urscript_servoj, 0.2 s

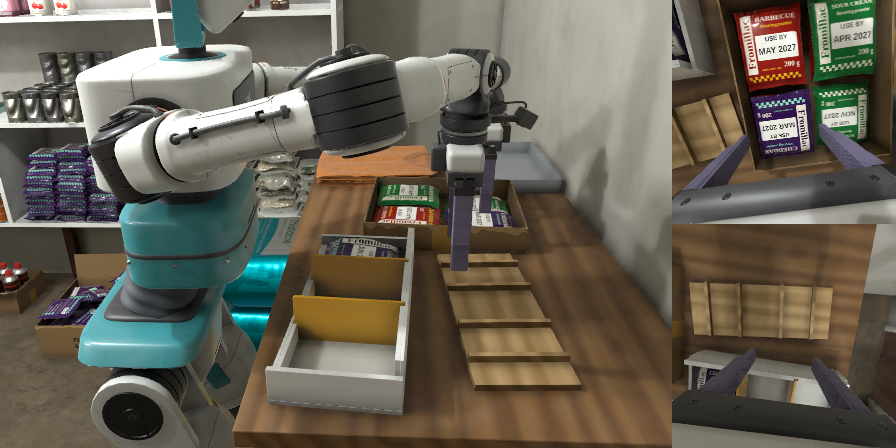R joints 109 30 -103 95 -74 86 70, 469 -120 168, 0 0 -100, -12 -99 0, 102. L joints 85 32 -79 62 82 -95 21, 595 260 99, 0 0 -100, 14 99 0, 126. Torso joints 350. Base. Camera 307 -918 560, -2 91 -40, 100 1 -3
servoj([1.9066, 0.5189, -1.7913, 1.6550, -1.2838, 1.4980, 1.2180]) # right
rq_move(51) # right
servoj([1.4845, 0.5566, -1.3856, 1.0754, 1.4388, -1.6548, 0.3688]) # left
rq_move(4) # left
set_torso([0.350])
set_base([0.000, 0.000, 0.0000])

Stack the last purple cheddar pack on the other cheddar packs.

servoj([1.4733, 0.5641, -1.4277, 1.0810, 1.4543, -1.6088, 0.3718]) # left
set_base([0.000, 0.000, -0.0001])
